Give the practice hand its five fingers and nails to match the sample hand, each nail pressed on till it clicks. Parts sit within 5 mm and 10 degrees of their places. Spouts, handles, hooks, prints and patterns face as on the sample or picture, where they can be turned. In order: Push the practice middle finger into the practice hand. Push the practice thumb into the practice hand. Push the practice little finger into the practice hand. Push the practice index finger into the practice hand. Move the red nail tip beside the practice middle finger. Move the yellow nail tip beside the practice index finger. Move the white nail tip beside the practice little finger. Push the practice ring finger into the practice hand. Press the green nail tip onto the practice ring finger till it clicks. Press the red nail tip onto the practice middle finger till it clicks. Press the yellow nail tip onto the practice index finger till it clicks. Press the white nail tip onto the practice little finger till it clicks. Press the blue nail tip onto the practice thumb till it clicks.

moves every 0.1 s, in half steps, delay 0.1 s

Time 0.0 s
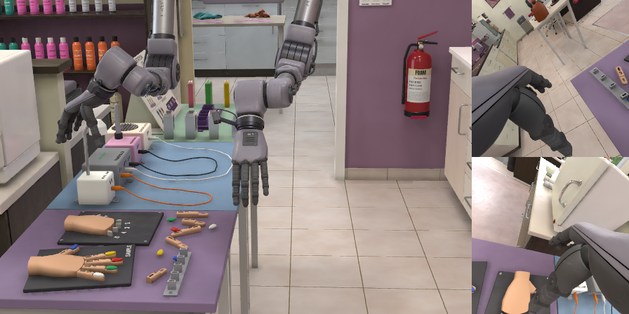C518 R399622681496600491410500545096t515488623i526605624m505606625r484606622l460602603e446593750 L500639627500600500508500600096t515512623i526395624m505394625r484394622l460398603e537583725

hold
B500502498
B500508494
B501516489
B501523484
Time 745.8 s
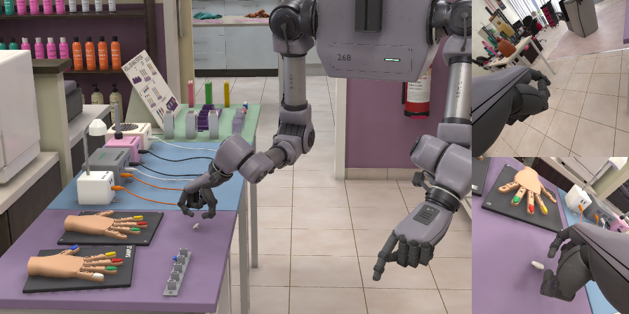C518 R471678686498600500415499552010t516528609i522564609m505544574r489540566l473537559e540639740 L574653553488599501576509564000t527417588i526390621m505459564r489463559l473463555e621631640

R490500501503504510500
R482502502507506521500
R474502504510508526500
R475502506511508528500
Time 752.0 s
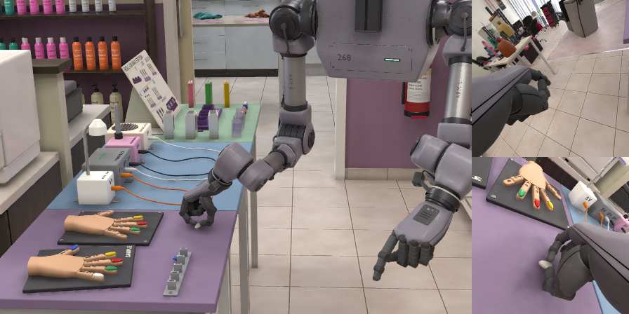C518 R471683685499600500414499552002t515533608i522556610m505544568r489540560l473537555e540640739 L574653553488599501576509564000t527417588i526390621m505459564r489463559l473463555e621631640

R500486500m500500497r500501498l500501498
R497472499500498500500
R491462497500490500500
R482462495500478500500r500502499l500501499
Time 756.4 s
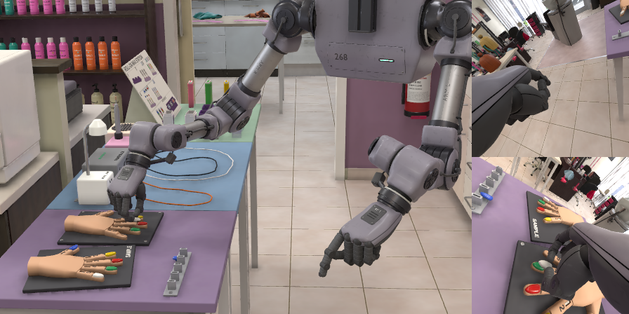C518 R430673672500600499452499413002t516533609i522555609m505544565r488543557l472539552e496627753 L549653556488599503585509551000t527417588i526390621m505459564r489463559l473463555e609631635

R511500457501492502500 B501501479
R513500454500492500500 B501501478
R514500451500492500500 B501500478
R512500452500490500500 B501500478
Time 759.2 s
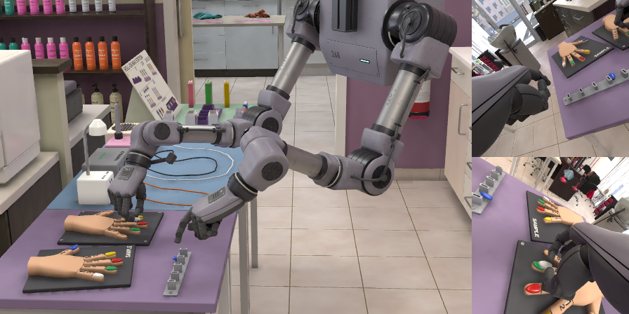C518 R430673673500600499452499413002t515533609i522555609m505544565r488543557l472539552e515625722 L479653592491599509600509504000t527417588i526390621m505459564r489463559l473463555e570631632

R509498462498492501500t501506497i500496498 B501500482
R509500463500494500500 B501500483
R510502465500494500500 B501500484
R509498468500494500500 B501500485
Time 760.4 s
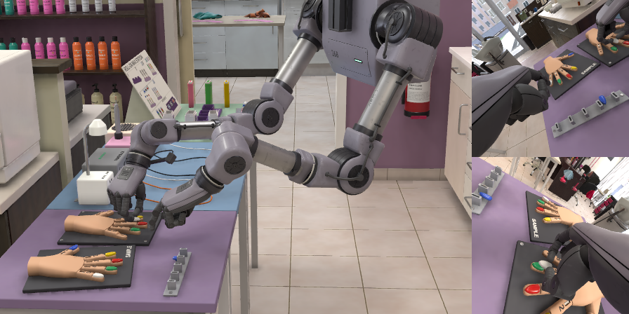C518 R429673673500600499451499413002t515533609i522556610m505544565r488543557l472539552e515619720 L465653606492599510599509491000t527417588i526390621m505459564r489463559l473463555e560631634

R502500487500498500500 B501500494
R502498487 B501500495
R501498491500498500500 B500501496
R503500495 B500501497
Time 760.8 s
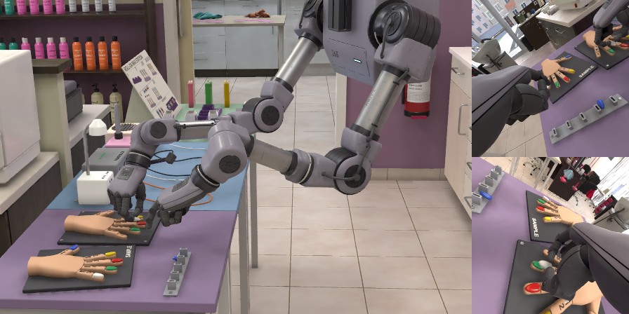C518 R429673673499600499451499413002t515533609i522556610m505544565r488543557l472539552e515618719 L463653608492599510599509490000t527417588i526390621m505459564r489463559l473463555e559631635

hold
hold
hold
hold
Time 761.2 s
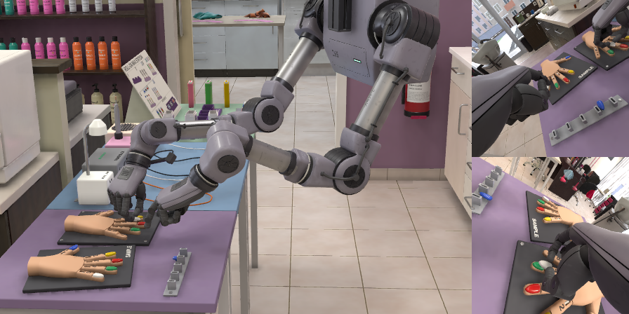C518 R429673673500600499451499413002t515533609i522556610m505544565r488543557l472539552e515618719 L462653609492599510599509489000t527417588i526390621m505459564r489463559l473463555e558631634

R492502494500506500500 L494506513500504500500
R481502485498514501500t501509496i499493496r500499501l500500501 L483512526500510500500
R467502477498522501500t502513494i499489493 L473520542500516500500
R461504468498528501500t502514493i499488492m500501499r500500499l500501500 L467528555500520500500
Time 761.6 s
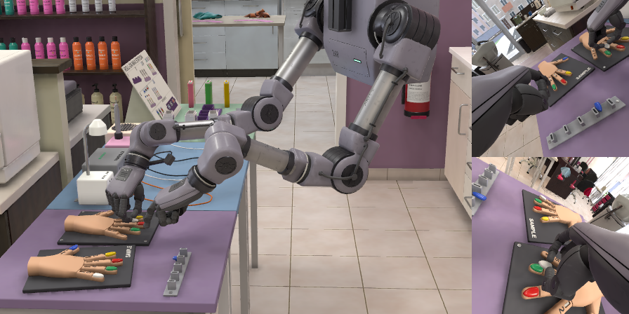C518 R427673671500600498445498416002t515533609i522556610m505544565r488542557l473539552e513615717 L460655612493599510598509484000t527417588i526390621m505459564r489463559l473463555e555630638

R466508473499524503500l500501499 L462532565500524500500
R479512481499516503500m500501499 L459532568500524500500
R491508492i499488493m500500499l500500499 L459534568500524500500
L459534568500524500500
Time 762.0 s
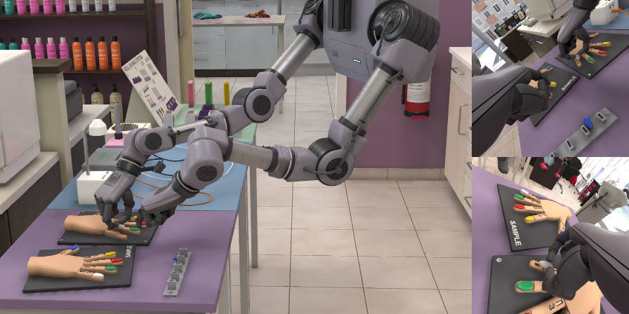C518 R420675666499600497433497426002t515533609i522556610m505545564r488542556l472540552e508609714 L452662627495599511594508467000t527417588i526390621m505459564r489463559l473463555e547625645

L460530565501524502500
L464526560501522502500
L473522546500516500500
Rt502513494 L481514531498510501500
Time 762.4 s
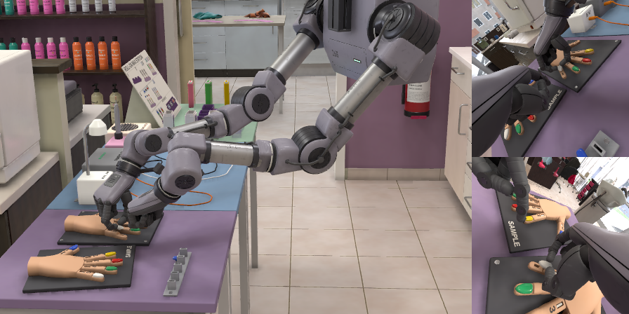C518 R420675666498600497433497426002t515533609i522556610m505545563r488542556l472540551e509609714 L444669640497599512587509451000t527417588i526390621m505459564r489463559l473463555e539619648

Rt502512494i499489493 L490508514
L497502503
hold
hold
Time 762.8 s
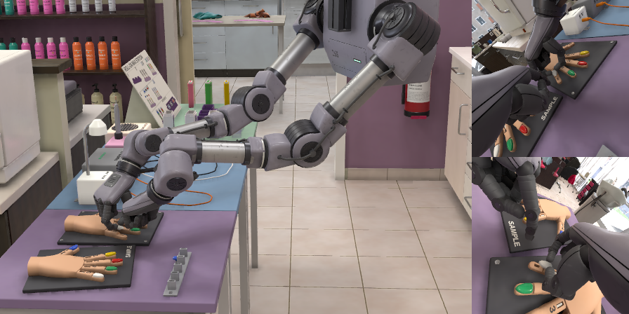C518 R420675666498600497433497426002t515533609i522556610m505545563r488542556l472540551e509609714 L442670643497599511585508449000t527417588i526390621m505459564r489463559l473463555e538618649

R505504494498500501500 L495504516
R510508491494500502500 L487508531502498499500
R510510493497498503500 L484508536
R505510496 L486510534501498502500
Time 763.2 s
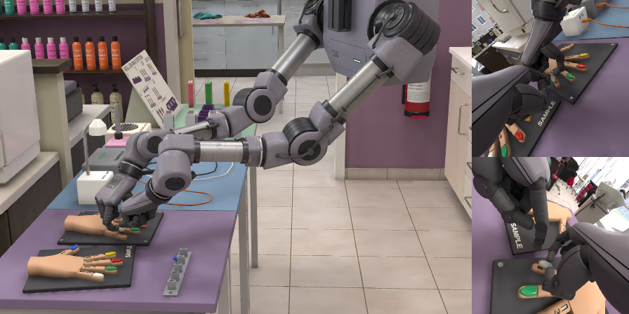C518 R422677664497600495434495425002t515533609i522556610m505545563r488542556l472540551e510610714 L440671649497599512586509449000t527417588i526390621m505459564r489463559l473463555e536617652

L487510525
L490510514
R500500500 L494506506
hold
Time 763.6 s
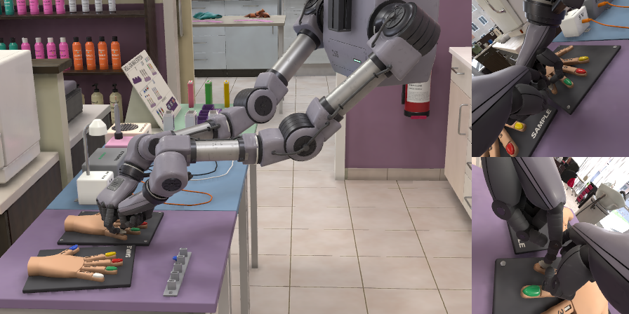C518 R422677664497600495434494425002t515533609i522556610m505545563r488542556l472540551e510610714 L437673652496599512586509450000t527417588i526390621m505459564r489463559l473463555e535615653

hold
hold
R500502500497500499500 L499502498
R500504500 L497504499
L498504501499500498500
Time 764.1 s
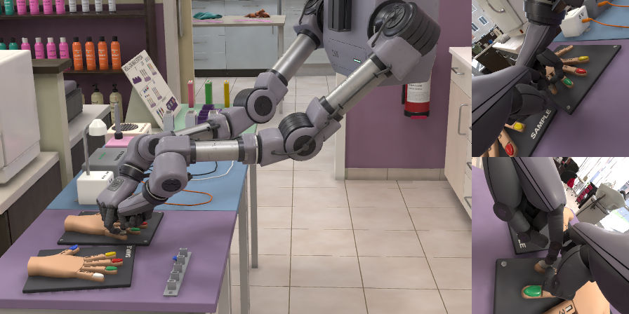C518 R422678664497600494434494425002t515533609i522556610m505545563r488542556l472540551e510610714 L437674652496599512586509450000t527417588i526390621m505459564r489463559l473463555e534615653

R500504500 L498504501
hold
Rt503511495 L498502501500498500500
hold
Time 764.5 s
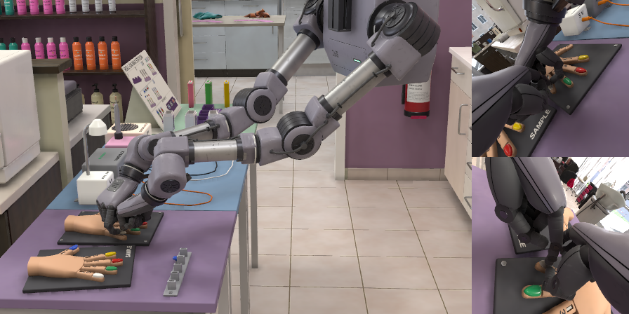C518 R422678664497600494434494425002t515533609i522556610m505545563r488542556l472540551e510610714 L437675652497599512586508450000t527417588i526390621m505459564r489463559l473463555e534614653

hold
hold
L503502501
L503504501500502500500
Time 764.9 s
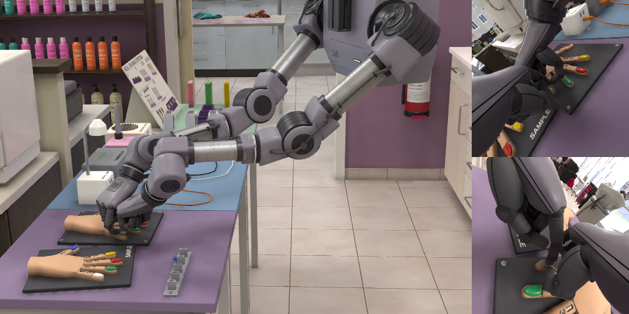C518 R422678664497600494434494425002t515533609i522556610m505545563r488542556l472540551e510610714 L437675653497599512587509451000t527417588i526390621m505459564r489463559l473463555e534614653

hold
Rt503512494 L500504500
hold
hold
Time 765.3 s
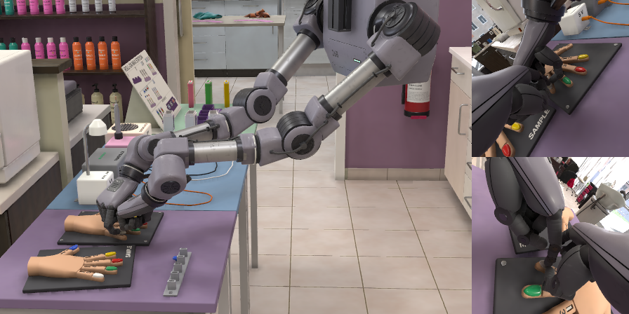C518 R422678664497600494434494425002t515533609i522556610m505545563r488542556l472540551e510610714 L437675653497599512586509450000t527417588i526390621m505459564r489463559l473463555e534614653

hold
L502504499
R503504501 L502506499497500499500
L503506501497500497500
R504504501 L501504502
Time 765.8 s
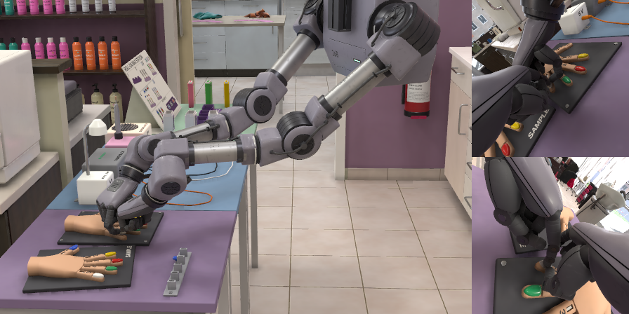C518 R422678664497600494434494425002t515533609i522556610m505545563r488542556l472540551e510610715 L437676653498599511586508450000t527417588i526390621m505459564r489463559l473463555e534614653

L501504502499500496500
L503504501
hold
hold
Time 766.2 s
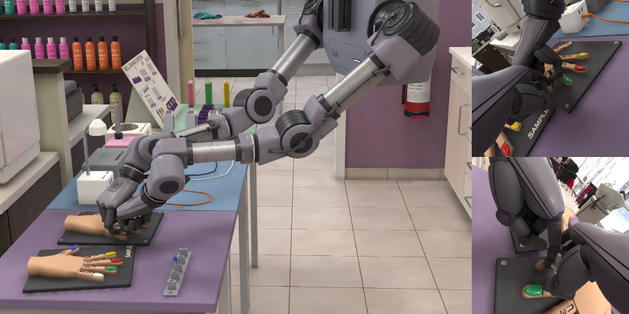C518 R422678664497600494434494425002t515533609i522556610m505545563r488542556l472540551e510610715 L437676653499599511586507450000t527417588i526390621m505459564r489463559l473463555e533613653

R504506501
L504506501497502497500
R504506501
R504508501 L504506501499500496500
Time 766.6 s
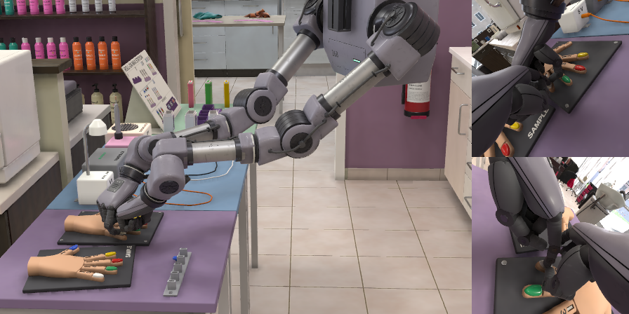C518 R422678664497600494434494425002t515533609i522556610m505545563r488542556l472540551e510610715 L437676652499599510586506449000t527417588i527389621m505459564r489463559l473463555e533613653

L507508502498500494500
R507508502t503513494i499488492 L506508500
hold
hold
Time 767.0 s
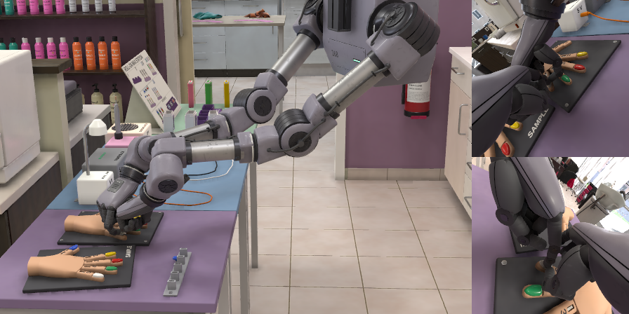C518 R422679664497600494434494425002t515533609i522556610m505545563r488542556l472540551e510611715 L437676652501599510586505450000t527417588i527389620m505459564r489463559l473463555e532613653

Rt503514493i499487492 L507510502497500497500
R506510500 L507510502496500495500
L509512501496500493500
hold
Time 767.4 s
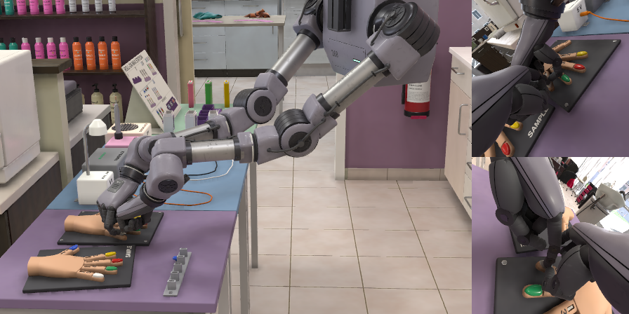C518 R422679664497600494434494425002t515533609i522556610m505545563r488542556l472540551e510610715 L437676652501600509586504449000t527417588i527388620m505459564r489463559l473463555e532612653

L509514501496500493500
hold
L509514503
hold
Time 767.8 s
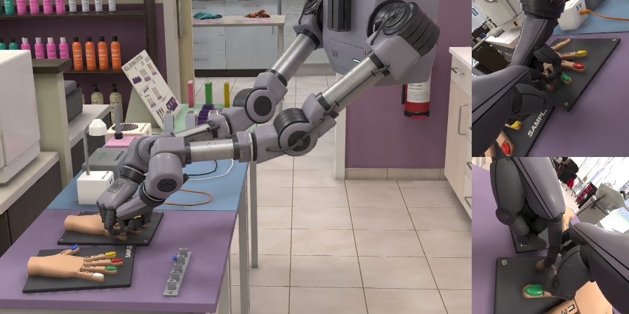C518 R422679664497600494434494425002t515533609i522556610m505545563r488542556l472540551e510610715 L437676652502600509586503450000t527417588i527387620m505459564r489463559l473463555e532612653

hold
L509514501496502493500
R509510501 L511516501495502491500
hold
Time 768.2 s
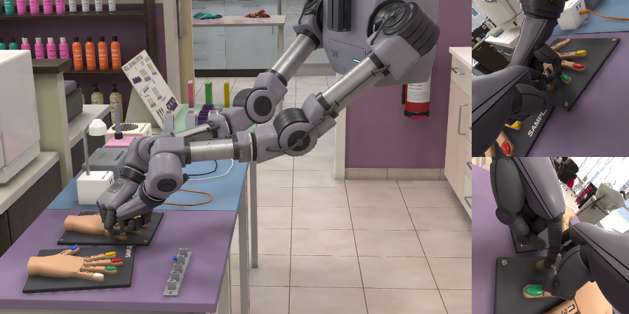C518 R422679664497600494434494425002t515533609i522556610m505545563r488542556l472540551e510611715 L437676652503600508586502449000t527417588i527386619m505459564r489463559l473463555e532612653

L511518503495500491500
R509510501
L513520502495500491500
hold
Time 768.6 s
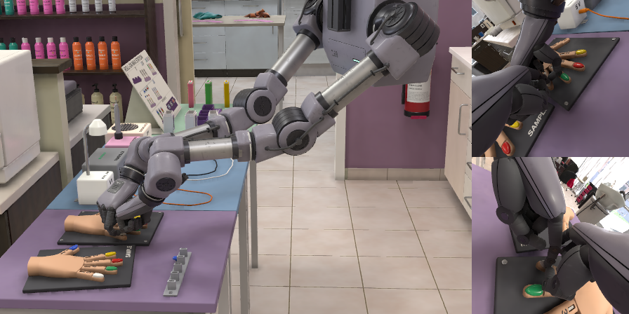C518 R422679664497600494434494425002t515533609i522556610m505545563r488542556l472540551e510611715 L438677652503600508586501449000t527417588i527385619m505459564r489463559l473463555e532612653

hold
L511520503495500491500
hold
R509510501
hold
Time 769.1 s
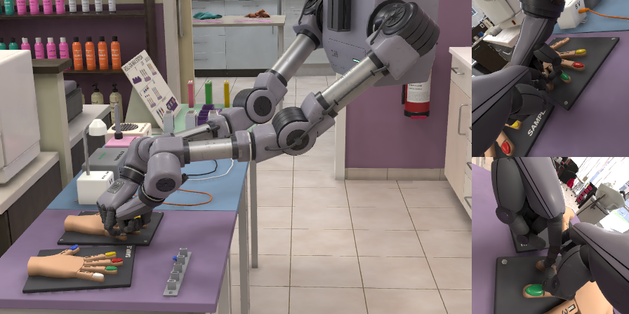C518 R422679664497600494434494425002t515533609i522556610m505545563r488542556l472540551e510611715 L437677652503600508586501449000t527417588i527385619m505459564r489463559l473463555e531611653

R511510501 L513520502494500489500
hold
R511512501 L516522503494500489500
L516524503492500488500
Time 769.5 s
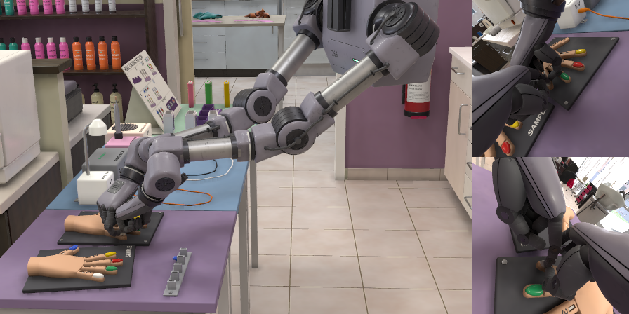C518 R422679664497600494434493425002t515533609i522556610m505545563r488542556l472540551e510611715 L438677652504600508586500449000t527417588i527385619m505459564r489463559l473463555e531611653

L516524503
R509510501 L516522503494500489500
R509510501
L514522506494500489500
Rt504513494
hold
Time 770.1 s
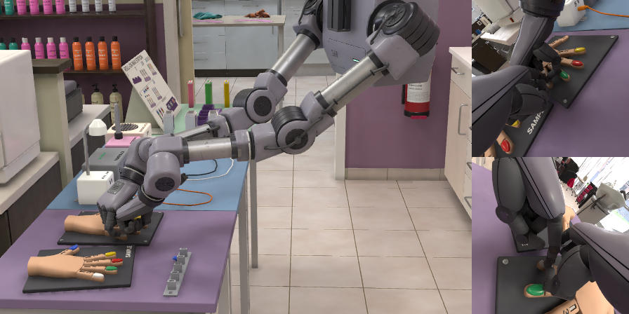C518 R422680664497600494434494425002t515533608i522556610m505545563r488542556l472540551e510611714 L438677652506600507586499449000t527417588i527384618m505459564r489463559l473463555e531611653

L514520504495500491500
R507508502 L510516505499500496500
R504506501 L506508505503500503500
R502502499 L501500504505498509500
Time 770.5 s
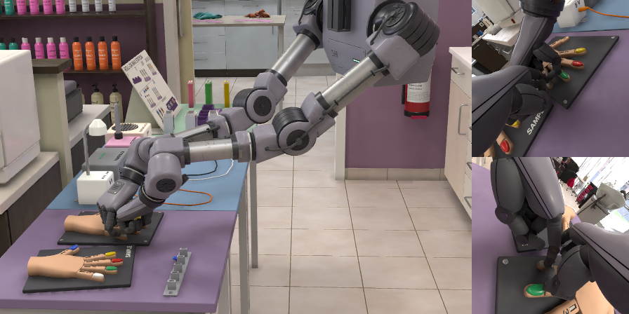C518 R422680664497600495434494425002t515533608i522556610m505545563r488542556l472540551e510610714 L438677652502600509586503449000t527417588i527386619m505459564r489463559l473463555e532612653

R500500500 L496494501506498511500
L499486498504500507500
L503480495
Rt504512495i499488493 L505488496
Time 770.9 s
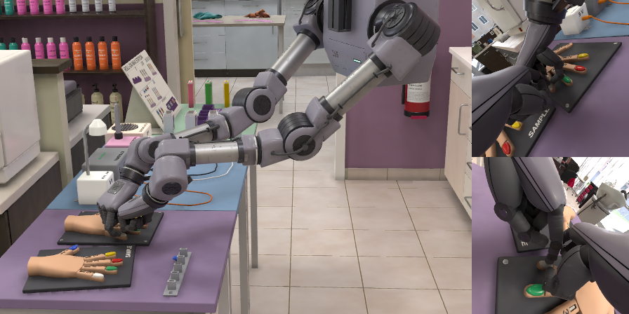C518 R422680664497600494434494425002t515533609i522556610m505545563r488542556l472540551e509610714 L438675652496599512586509450000t527417588i526390621m505459564r489463559l473463555e535615653

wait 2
Rt504511495i499489493
hold
Rt504510495i499490493
hold
R502502499
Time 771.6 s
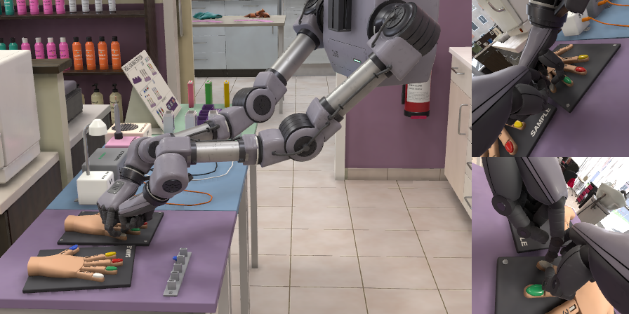C518 R422680664497600494434494425002t515533609i522556610m505545563r488542556l472540551e509610714 L438674652497599512586509450000t527417588i526390621m505459564r489463559l473463555e535615653

Rt504510496
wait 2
Rt502505498i500495497
Rt500500499i500499500
Rt500499500i500501500
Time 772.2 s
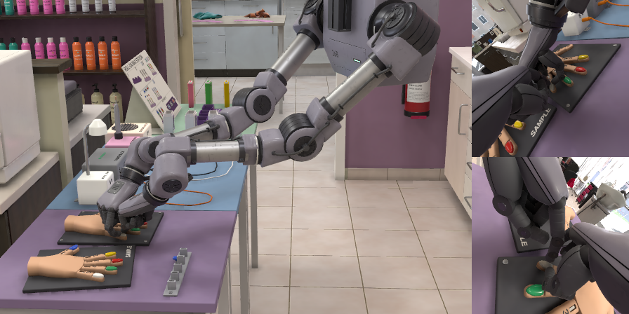C518 R422680664497600494434494425002t515533609i522556610m505545563r488542556l472540551e509610714 L438674652497599512586509450000t527417588i526390621m505459564r489463559l473463555e535615653

hold
Rt500498500i500502500
Ri500502500
Rt500493501i500505500m500500501
Rt501492501i501507500m500499505r500498505l500499504
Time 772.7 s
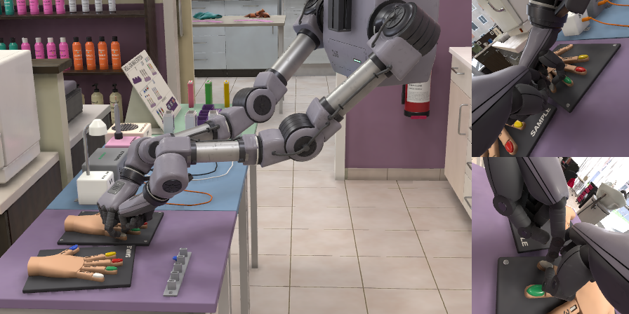C518 R422680664497600494434494425004t515532608i522558610m505545563r488542556l472540551e509610714 L438674652497599512586509450000t527417588i526390621m505459564r489463559l473463555e535615653

R501502502t501493500m500500506r500498506l501498505
Rt500495500m500500506r500498506l501498506
Ri500500499m500500506r500499505l500499504
Rm500499505r500500504l500500503
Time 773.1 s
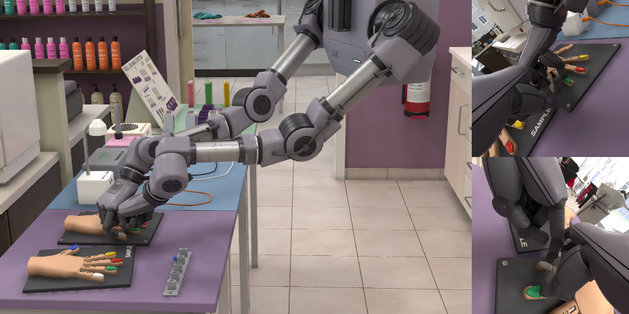C518 R422679663497600494434494425013t516526608i522564610m505544570r489540563l473538557e509610714 L438674652497599512586509450000t527417588i526390621m505459564r489463559l473463555e535615653

hold
hold
R501496502 L507488489
R501488504t500499501 L514472479
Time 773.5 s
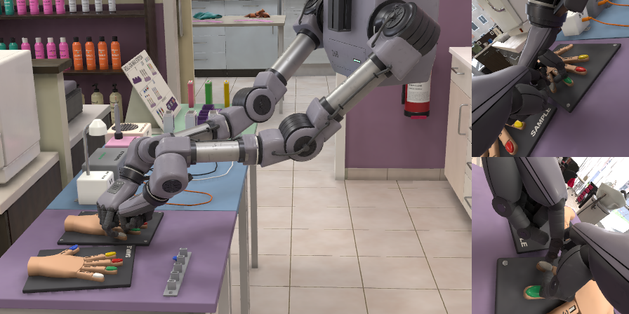C518 R422679664498600495434494425013t516525608i522564609m505543574r489540566l473538559e510610714 L438674651497599512586509450000t527417588i526390621m505459564r489463559l473463555e536616653

R495478506500500500500t500501500 L523466467500496500500
R490472507504500499500t500504500 L528462455500492500500
R487470511506500498500t500504500 L534464441500486500500
R487474511505500496500 L538470429499482498500
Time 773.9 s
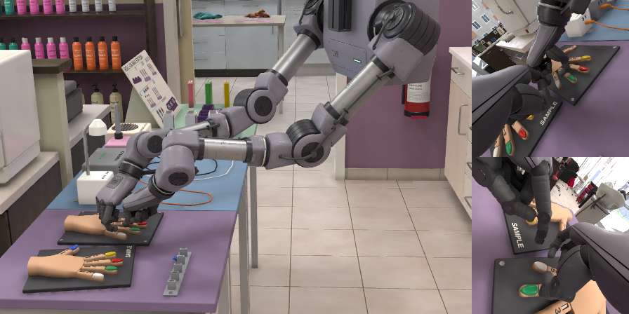C518 R421675665498600496434496425012t516527609i522564609m505543574r489540566l473538559e509610714 L443666643496599512588509454000t527417588i526390621m505459564r489463559l473463555e542621651

R494486506 L544474427499478498500
R499496503502500499500 L544474427500476500500
L545474425500476500500
L541474426500478500500
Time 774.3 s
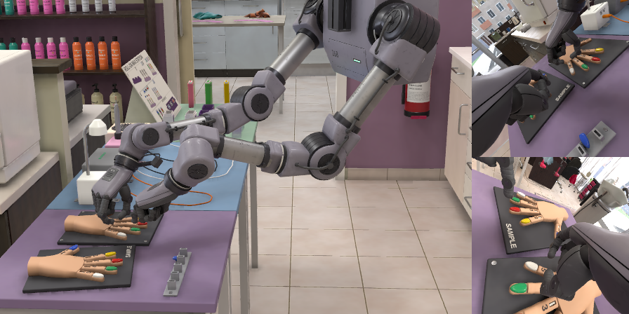C518 R420672667500600498434499425010t516529609i522564609m505543574r489540566l473538559e508609714 L452660627494599511595509470000t527417588i526390621m505459564r489463559l473463555e550627644

L538474427500478500500
L536476434499480498500
L528482449499484498500
L519488467500490500500
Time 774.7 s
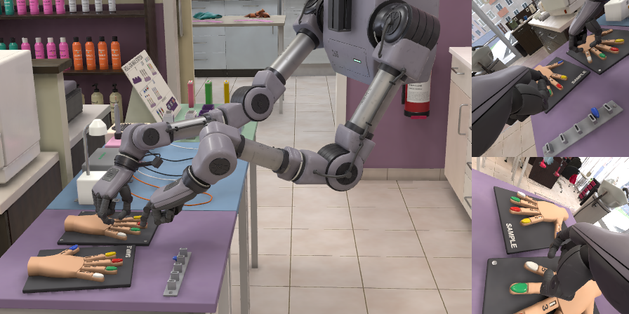C518 R420672666499600498434498425010t516529609i522564609m505543574r489540566l473538559e508609714 L461654612493599509598509485000t527417588i526390621m505459564r489463559l473463555e557630636

L508494485500494500500
hold
L498500501
hold
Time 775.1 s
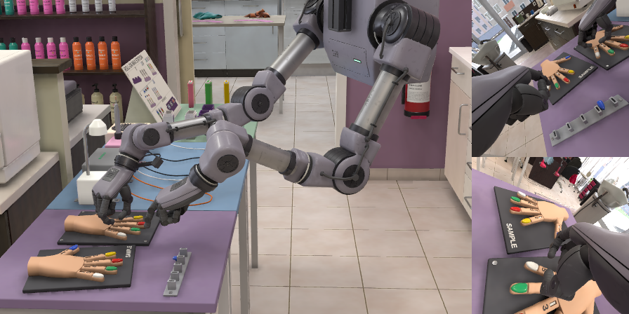C518 R420672667499600498434498425010t516529609i522564609m505543574r489540566l473538559e508609714 L462653609492599509599509489000t527417588i526390621m505459564r489463559l473463555e558630635

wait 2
L500500500t499501503
Lt497512516i500501501m500500502
Lt492547536i500503503r500499502
Lt489578534i499505503m500499506r500499504l500500502
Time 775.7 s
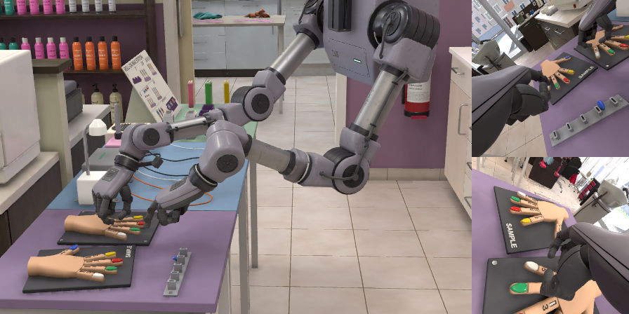C518 R420672666499600498434498425010t516529609i522564609m505543574r489540566l473538559e508609714 L462653609492599509599509489000t523431606i526390622m505460565r489462559l473463555e558630635

Lt492575519m500497507r500499505l500499504
Lt496552501m500498507r500499504
Lt499526495m500498505r500498504l500499503
hold
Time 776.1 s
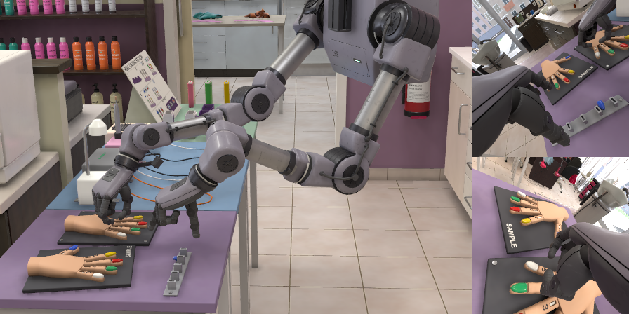C518 R420672666499600498434498425010t516529609i522564609m505543574r489540566l473538559e508609714 L462653609492599509599509489064t515507624i525399626m505457573r489461565l473462559e558630635

Lr500499501
Lt500496501i500499500
R500486500 L499508503499496498500t500491502i500502500
R500470500 L496516508497492497500t500488501i500506500
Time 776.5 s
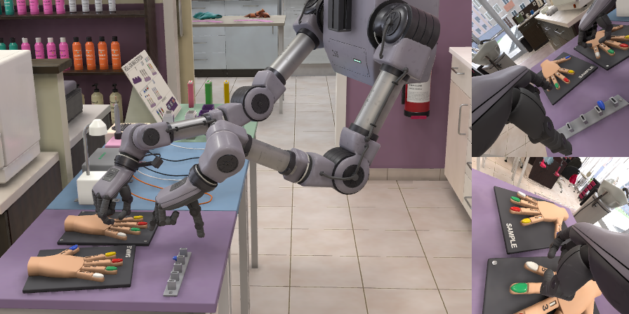C518 R420671666499600498434498425010t516529609i522564609m505543574r489540566l473538559e509609714 L462654609493599509599508490064t515507624i525400626m505456574r489460566l473462560e558630635

R504456505 L494524513494488495500t500488499i499509499
R511452515 L494526514494486495500t500489494i499509498
R528460535497498499500 L495526516494486495500t500490490i499509494
R544472553496494499500 L494528514494486494500t500490487i499510490
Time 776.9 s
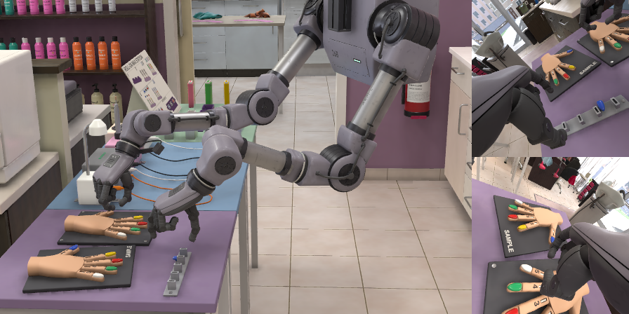C518 R423661670499600498434498425010t516529609i522564609m505543574r489540566l473538559e514614715 L461659611496600505600505499042t515491619i524412624m505456574r489460566l473462560e557631643

R553484567496494499500 L494526514494486495500t500491489i499510487
R557488572495494497500 L495520512494488495500t500490494i499509490
R559492574495492497500 L498512507t500491498i499509495
R557492574495492497500 L499504503t500497499i499508498
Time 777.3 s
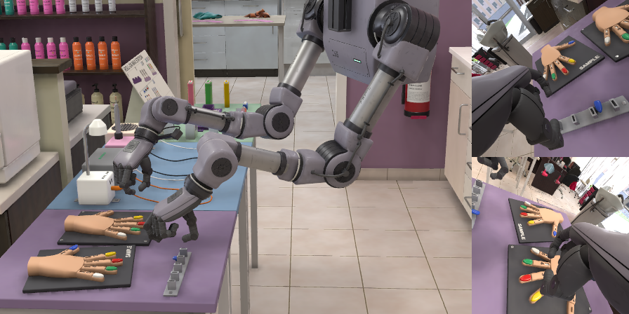C518 R435658685499600494438495422010t516529609i522564609m505543574r489540566l473538559e525626724 L460664614499600501600501507023t515479609i523426610m505456574r489460566l473462560e555630648

R560492575495494497500 Lt500497499i500503499
R557492574495494497500 Lt500499499i500501499
R557492574495494497500 L500500500500498500500t500495499i499506498m500500499r500500499l500500499
R553492569495494497500 Lt500501500i500502500m500500501r500501500l500500499
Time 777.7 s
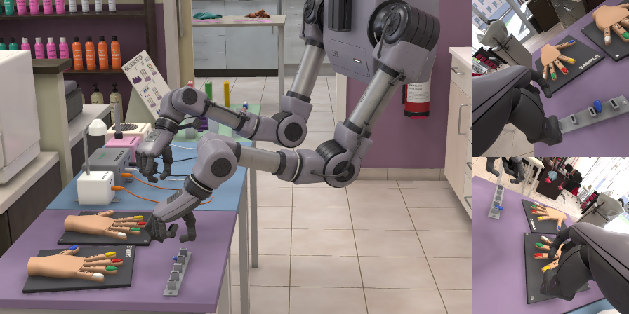C518 R448656701500599490441492420010t516529609i522564609m505543574r489540566l473538559e535635737 L460664614499600501600501508017t516476608i523431609m505456574r489460566l473462560e555630648

R542494554497494497500 Lt500501500i500501500m500500501
R529496537499496496500 Lt500501501i500498501m500500501r500500501l500500501
R514498519 Ll500500501
Lm500500499
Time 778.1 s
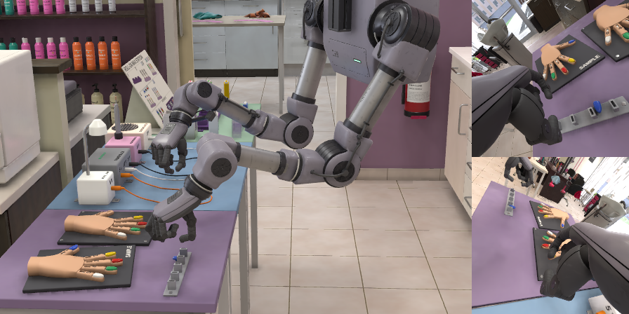C518 R455654710502599489443492418010t516529609i522564609m505543574r489540566l473538559e539637748 L460664614499600501600501508017t516476608i523431609m505456575r489460566l473462560e555630648

hold
R500500500
hold
L503500497 B500500499
L506500492 B501499497
